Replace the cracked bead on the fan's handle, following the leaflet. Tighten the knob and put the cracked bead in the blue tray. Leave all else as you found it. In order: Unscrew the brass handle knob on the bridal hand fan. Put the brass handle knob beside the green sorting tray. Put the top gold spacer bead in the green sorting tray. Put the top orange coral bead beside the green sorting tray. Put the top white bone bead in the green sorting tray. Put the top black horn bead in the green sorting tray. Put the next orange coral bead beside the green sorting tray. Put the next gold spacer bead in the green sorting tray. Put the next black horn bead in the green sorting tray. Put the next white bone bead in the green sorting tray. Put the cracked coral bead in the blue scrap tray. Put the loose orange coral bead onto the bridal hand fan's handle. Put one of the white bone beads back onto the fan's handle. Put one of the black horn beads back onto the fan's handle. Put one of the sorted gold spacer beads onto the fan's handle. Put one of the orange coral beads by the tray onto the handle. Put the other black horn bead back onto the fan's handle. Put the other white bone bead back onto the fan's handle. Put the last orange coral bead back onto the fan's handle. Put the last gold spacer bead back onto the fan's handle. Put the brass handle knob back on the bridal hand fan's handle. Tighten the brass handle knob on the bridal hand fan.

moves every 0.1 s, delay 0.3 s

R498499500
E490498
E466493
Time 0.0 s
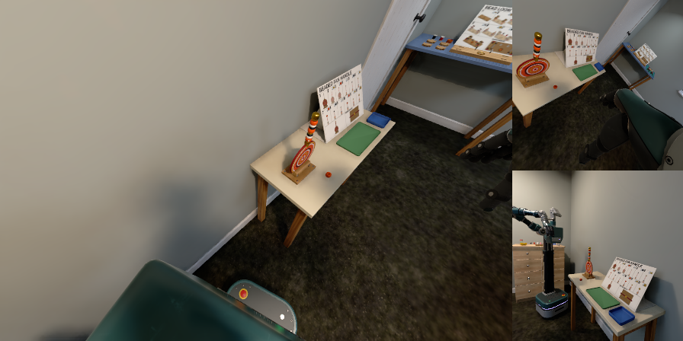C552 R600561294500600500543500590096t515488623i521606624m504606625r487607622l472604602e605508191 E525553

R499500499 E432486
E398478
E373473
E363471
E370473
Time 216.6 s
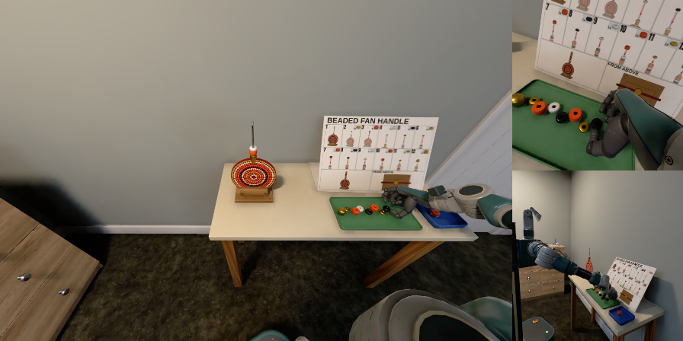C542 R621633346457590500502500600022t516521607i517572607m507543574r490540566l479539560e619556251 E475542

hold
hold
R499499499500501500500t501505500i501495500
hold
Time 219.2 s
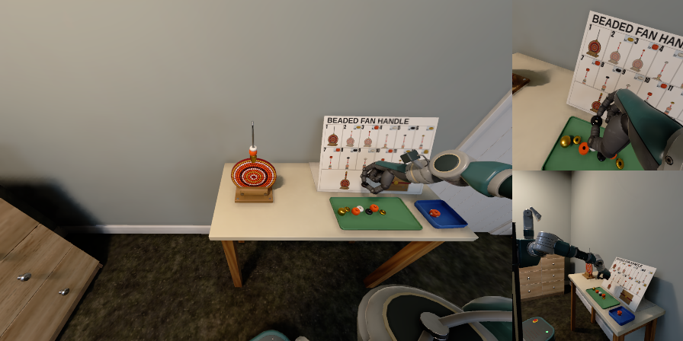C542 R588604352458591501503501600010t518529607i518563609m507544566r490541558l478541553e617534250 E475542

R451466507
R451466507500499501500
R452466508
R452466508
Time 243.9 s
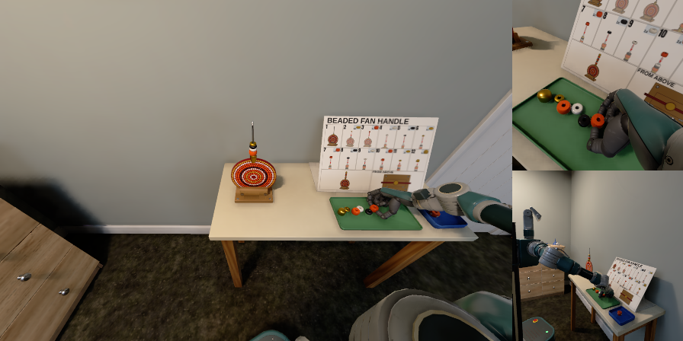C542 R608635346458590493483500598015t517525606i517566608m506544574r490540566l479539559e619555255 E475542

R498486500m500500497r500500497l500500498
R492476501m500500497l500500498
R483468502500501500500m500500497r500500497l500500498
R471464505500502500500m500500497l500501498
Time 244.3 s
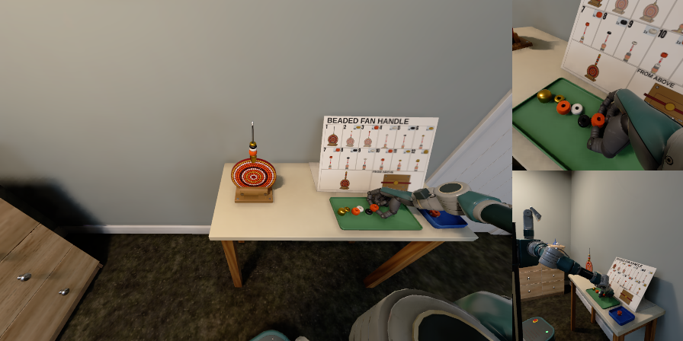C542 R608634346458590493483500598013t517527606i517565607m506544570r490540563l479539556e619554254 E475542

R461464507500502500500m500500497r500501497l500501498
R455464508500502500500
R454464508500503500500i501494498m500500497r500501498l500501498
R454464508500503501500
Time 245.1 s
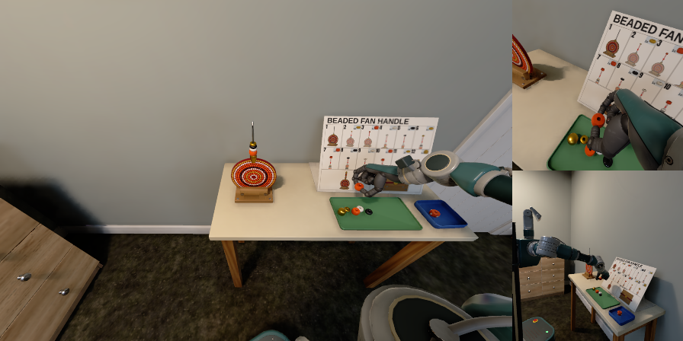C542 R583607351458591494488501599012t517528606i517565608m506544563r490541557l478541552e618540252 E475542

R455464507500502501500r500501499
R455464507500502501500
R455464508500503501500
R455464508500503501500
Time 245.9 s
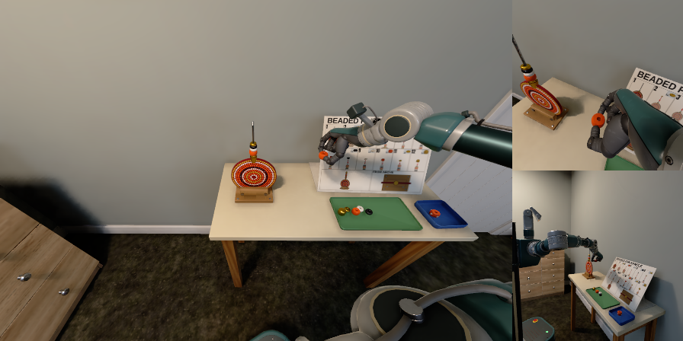C542 R547578358458590497495501600013t518528606i517565608m506545562r490543556l478542551e615536268 E475542

R462469507500503501500e470566566
R463469507500503501500e455560569
R459466507500502500500e447535565
R456469506500502499500e447512555
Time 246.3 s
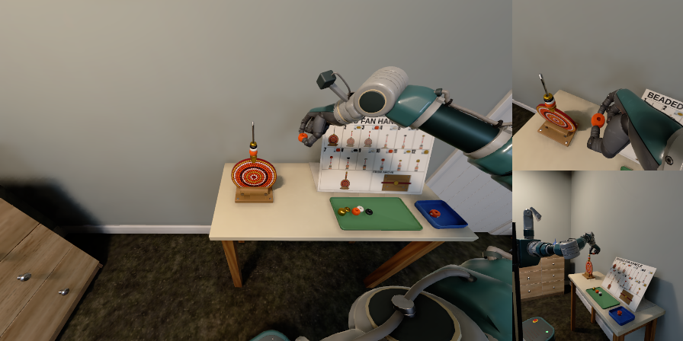C542 R530565361457590499499500600013t518528606i517565608m506545562r490543556l478542551e608556291 E475542

R456477505
R459490505
R461502505501500500500
R467507505
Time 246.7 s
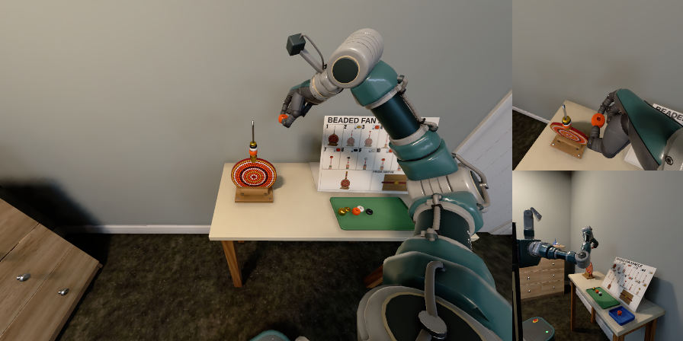C542 R514552364457590500502501600013t518528606i517565608m506545562r490543556l478542551e587565314 E475542

R475506503
R486503501
R494501499
hold
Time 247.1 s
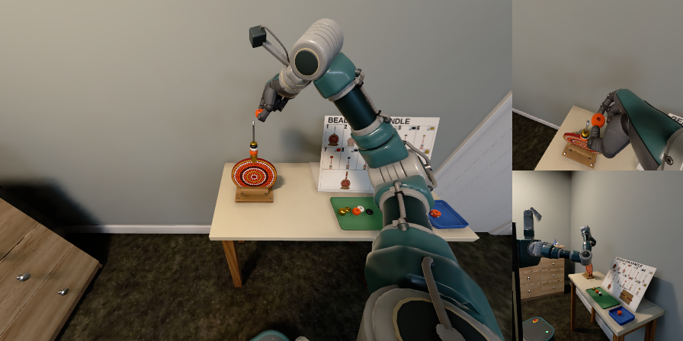C542 R500553367457591500502501600013t518528606i517565608m506545562r490543556l478542551e576566321 E475542

hold
hold
hold
hold
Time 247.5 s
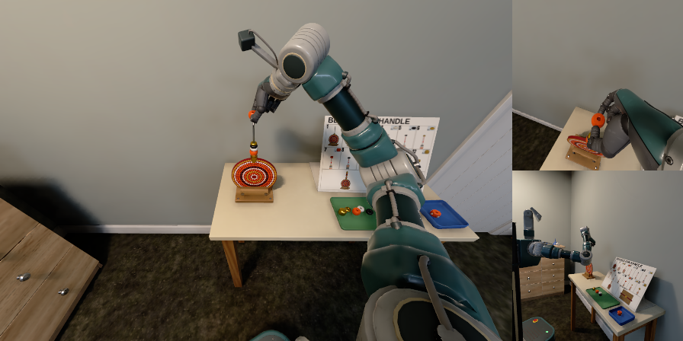C542 R497553367457590501502500600013t518528606i517565608m506545562r490543556l478542551e575566321 E475542

hold
R500501497
R500502497
R500504497
R500505498
R500505498
R500504498
R499505498
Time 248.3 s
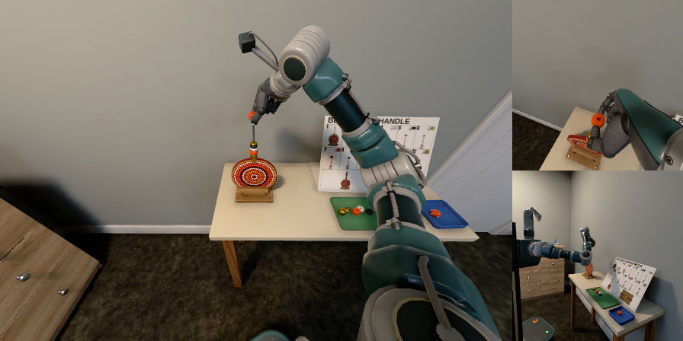C542 R497555367457590501502500600013t518528606i517565608m506545562r490543556l478542551e576567320 E475542

R499505499
R499504499
hold
hold
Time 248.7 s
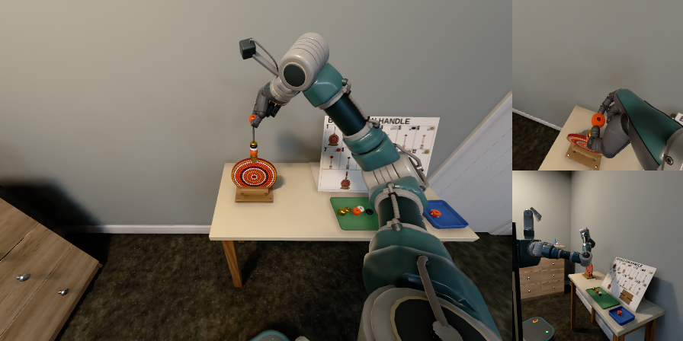C542 R498557366457590501502500600013t518528606i517565608m506545562r490543556l478542551e577568320 E475542

hold
R500505498
R500512498
R500521498
R499526499
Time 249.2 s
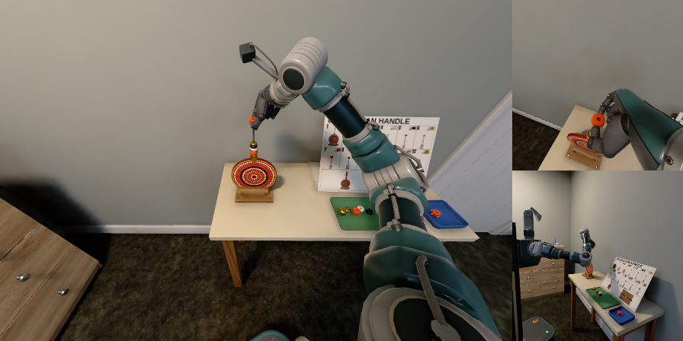C542 R497558367457590501502500600013t518528606i517565608m506545562r490543556l478542551e578569319 E475542

R499528498
R499524498
R500517498
R499511498
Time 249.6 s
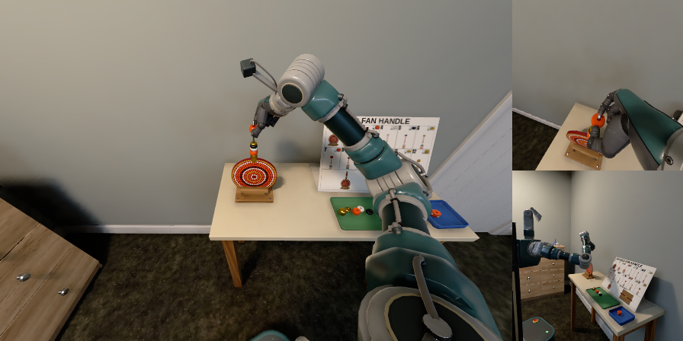C542 R497567367457591501502500600013t518528606i517565608m506545562r490543556l478542551e581573316 E475542

R499506498
hold
hold
Rt500501500i501497499
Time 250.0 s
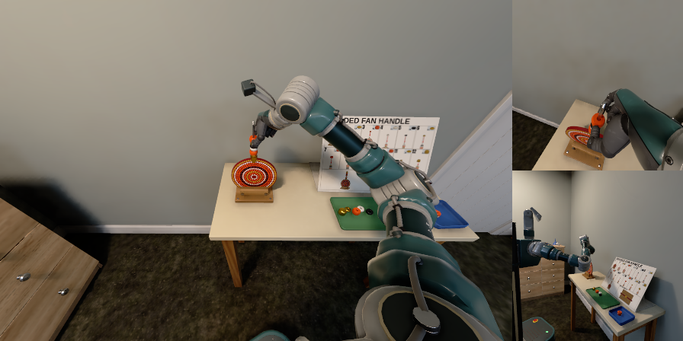C542 R497574366457590501502500600013t518528606i517565608m506545562r490543556l478542551e583575314 E475542

R500500499500501500500t499500500i500499500
Rt500499500i500501500
R500500499t499498500i499501500
R505499499t500497500i500502500
R513497498t500497500i500503500
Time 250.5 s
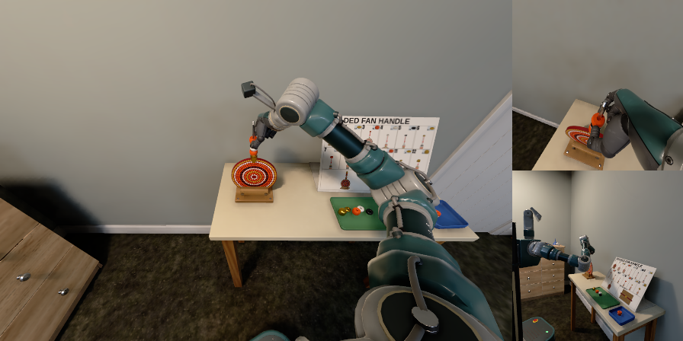C542 R498574367457590501503500600014t518527606i517566608m506545562r490543556l478542551e583575314 E475542

R526495497t499496500i499506500m500499504r500500503l500499503
R537497495500501499500i499504500m500498507r500499504e535484474
R543505493500505500500t499498500m500499509r500498507l501498506
R545514490500508500500l500499503
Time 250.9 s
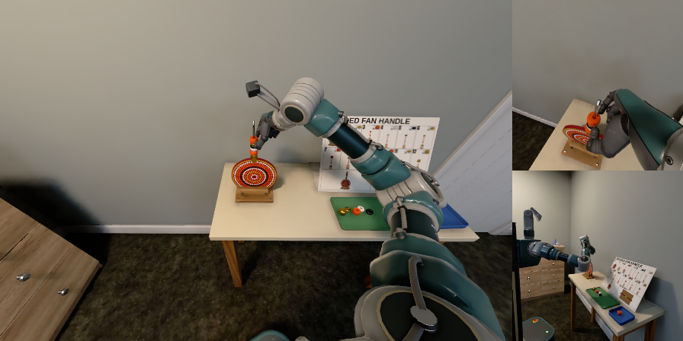C542 R503573366457590501503500600019t517524606i517570608m506545563r490543556l478542551e588574311 E475542

R546522487499510500500m500500505r500501503l500500503
R546524486499511500500m500500503r500500502l500500502
R546526485500511500500r500500502
R547526485500510499500e516430446
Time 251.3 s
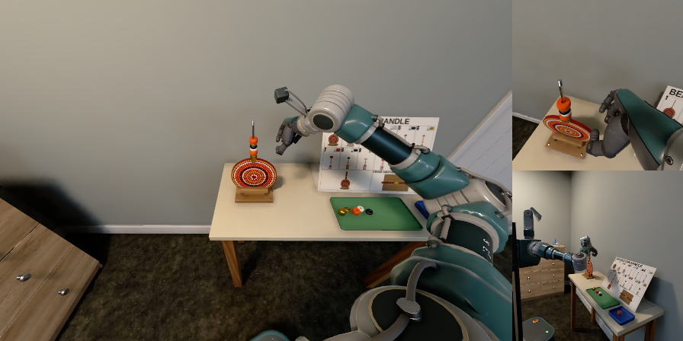C542 R521579363458590505513500599021t517522606i517572608m506543572r490541563l478540556e605562294 E475542

R548526485500510500500l501500501
R548526486500511500500r500499501
R548527486499511500500
R547526486499511500500l500499501
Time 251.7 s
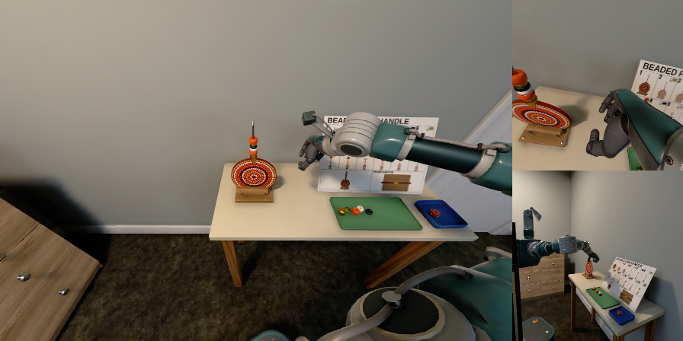C542 R540589358459590512528500596021t516522606i517572608m506543574r490541565l478540558e614535273 E475542

R547526486500511500500
R546526486500511499500
R546527486500511499500
R547527487500511499500
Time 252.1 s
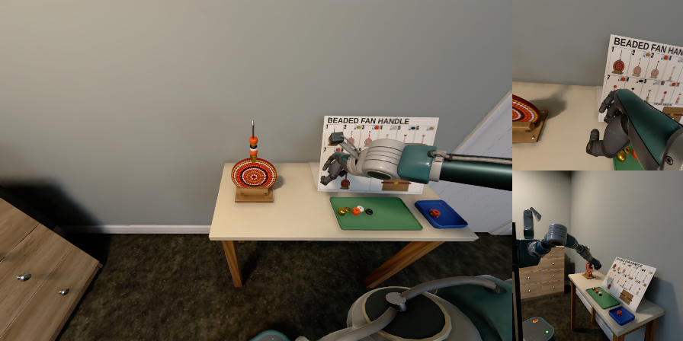C542 R560600353461590518543501590021t516522606i517572608m506543574r490540566l478539559e614526260 E475542

R547527487500511500500
R547526487499511500500
R547526487499511499500
R545526488500510499500
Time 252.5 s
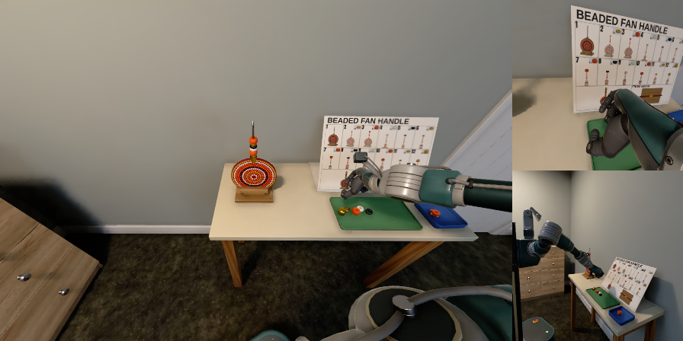C542 R580612348464590524556500583021t516522606i517572608m506543574r490540566l478539560e614526253 E475542

R537528490500509499500
R526528492500507500500
R514523495
R505517498
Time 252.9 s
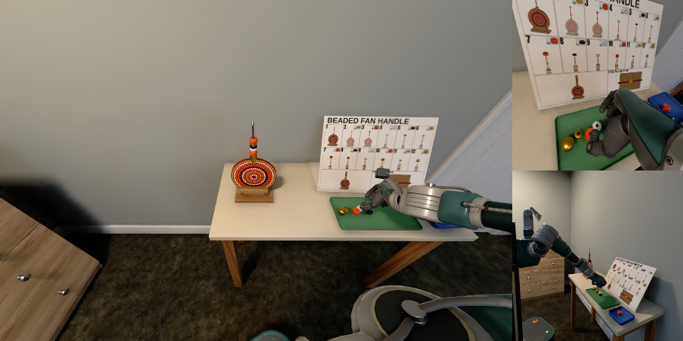C542 R598623344468591528567500574021t516522606i517572608m506543574r490540566l478539560e616531248 E475542

hold
R499503500
hold
hold
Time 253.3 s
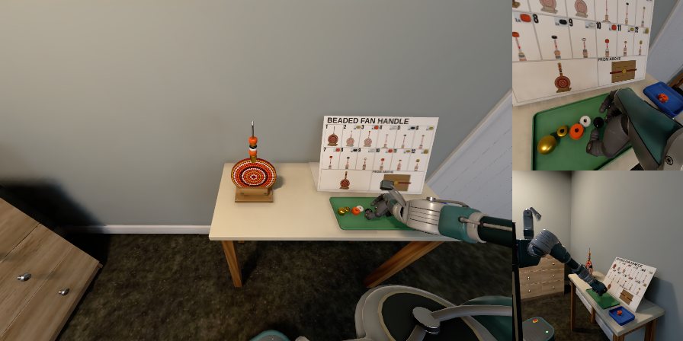C542 R602630343469590529570501572021t516522606i517572608m506543574r490540566l478539560e617536248 E475542

hold
hold
hold
R499499501
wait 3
R502501500
R504503500
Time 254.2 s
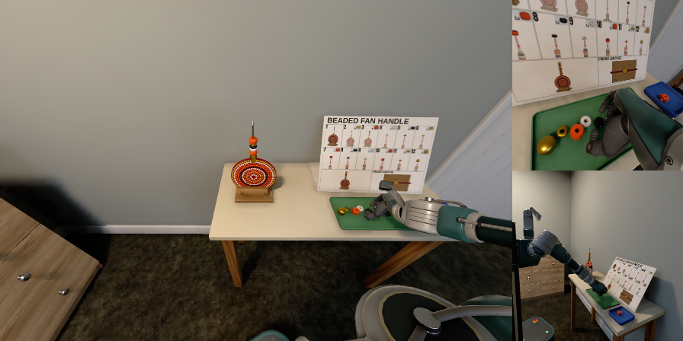C542 R602630343469591529570501572021t516522606i517572608m506543574r490540566l478539560e617536248 E475542

R505507501
R504510501
R502509501
R501507500
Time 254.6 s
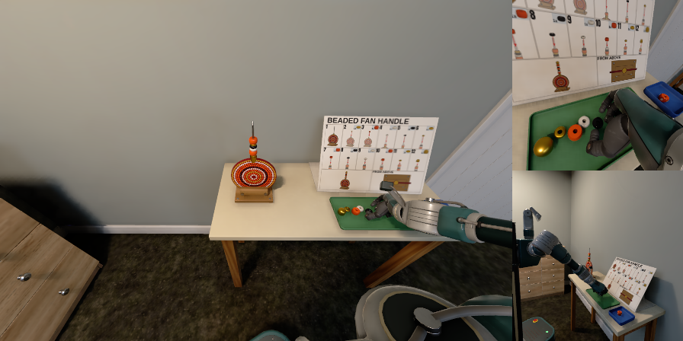C542 R603632343469591529570501572021t516522606i517572608m506543574r490540566l478539560e618537249 E475542

hold
hold
hold
R499500500500501499500t501505500i501495500
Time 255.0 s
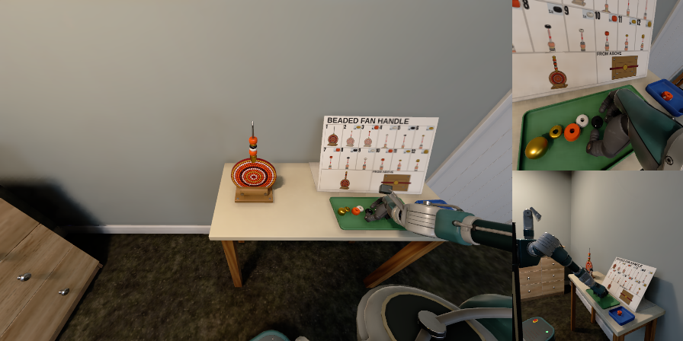C542 R604635344469591529570501572021t516522606i517572608m506543574r490540566l478539560e618539250 E475542

hold
R498500499500501500500i501495500
R499499499i500495500
Rt500501500i500495500
Rt500502500i501495500
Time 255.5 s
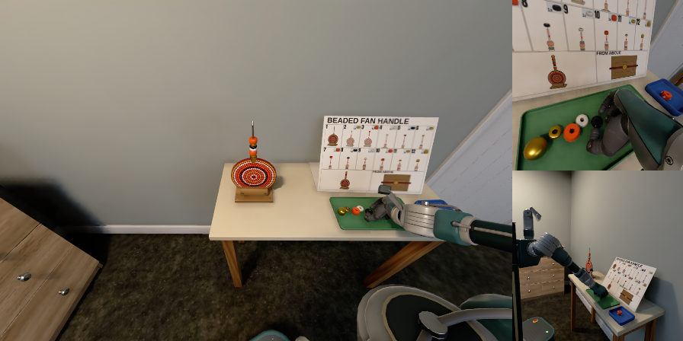C542 R604635344470591529570500571015t517526606i517568608m506543574r490540566l478539560e618540250 E475542

Rt500503500i501495500
Rt500504500i501495500
Rt500501500i500498499
R499499500t500503498i500496497m500500498r500501498l501501498
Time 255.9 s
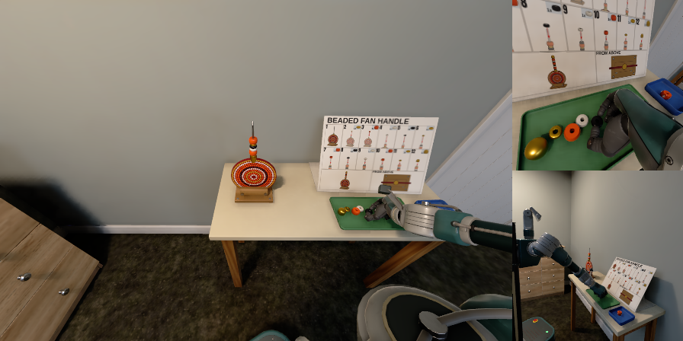C542 R604635343470591530571500571011t517528606i518563608m506543574r490540566l478539560e618539250 E475542

R499494500m500500497r500500497
R498486500t500505498i501494498m500500497r500500497l501500497
R492476501500498500500t500504498m500500497r500500497l500500498
R484469503500496500500
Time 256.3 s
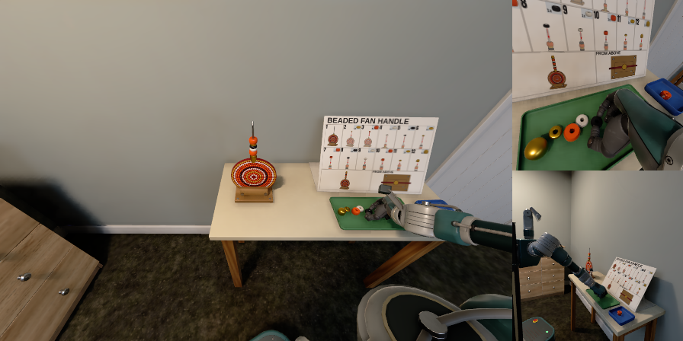C542 R604635344470591530571501571010t518528607i518563608m506543573r490540565l479539558e618539250 E475542

R472464506500493500500i501494497m500500497r500500497l500500498
R461463509500491500500
R455462510500490500500m500500497r500500497l501501498
R455463510500490500500
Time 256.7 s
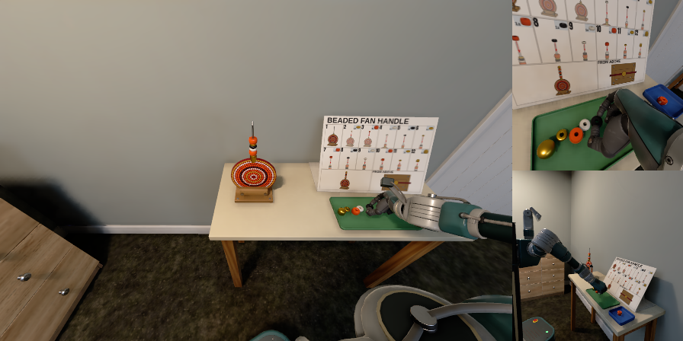C542 R600625344469591528568501573010t518529607i518563609m506543569r490540562l479540556e616531249 E475542

R456462510500489500500m500501497r500501498l500501498
R455463510500489501500
R455463510501489501500
R456463510501489500500r500502499
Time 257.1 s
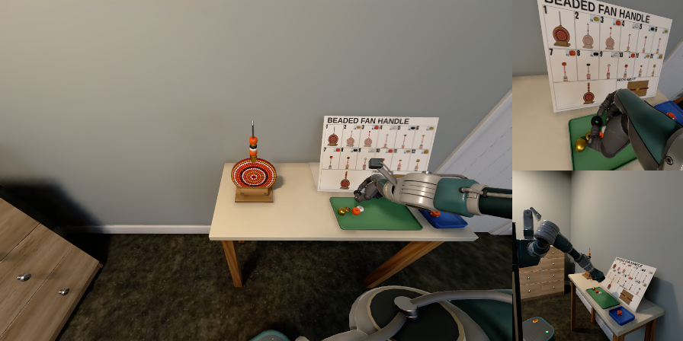C542 R583609348466591524557500582010t518529607i518563609m506543566r490540559l479541554e613521252 E475542

R456462510500489500500
R455462510500490500500
R455462510500490501500
R455462510501489501500
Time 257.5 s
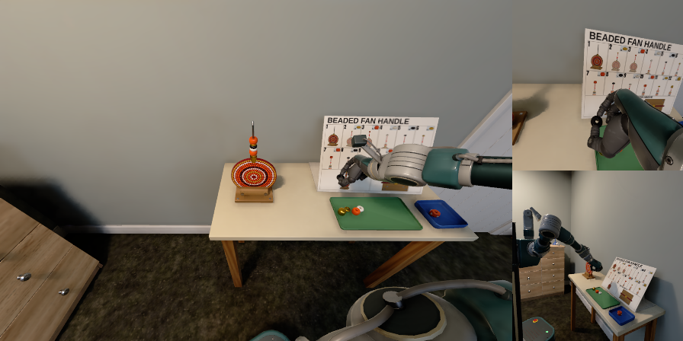C542 R565594352462591518544500590010t518529607i518563609m506544565r490542557l478541552e609514257 E475542

R456462511501489501500
R455462511501489500500
R455462510500490500500
R455462510500490500500e491498527
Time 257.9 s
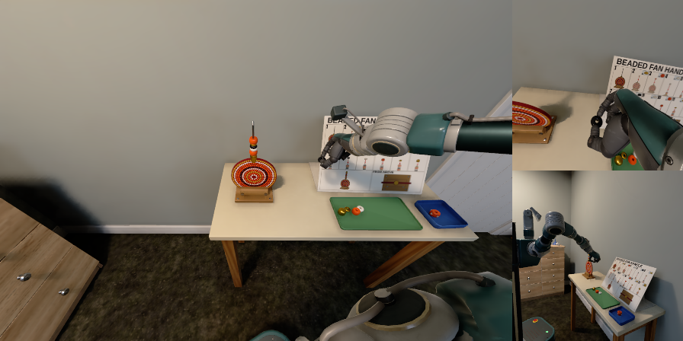C542 R546579356460591512530500595010t518529607i518563609m506544565r490543557l478541552e606512264 E475542

R455462510500489501500e485492527
R455463510501488501500e481487525
R456470510501490501500
R455479510501493501500
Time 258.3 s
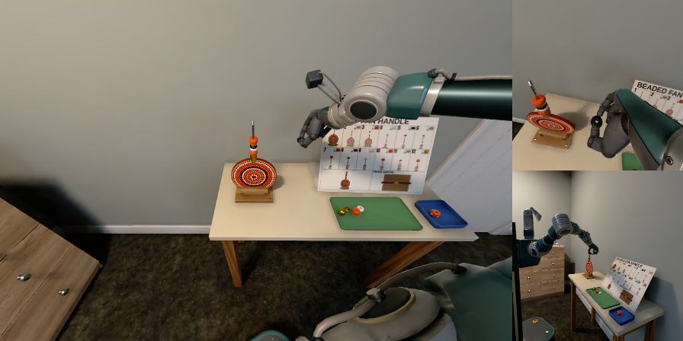C542 R528564360459591506516501599010t518529607i518563609m506544565r490543557l478541552e601510275 E475542

R456490509
R458497508
R467502505500499501500
R478503503
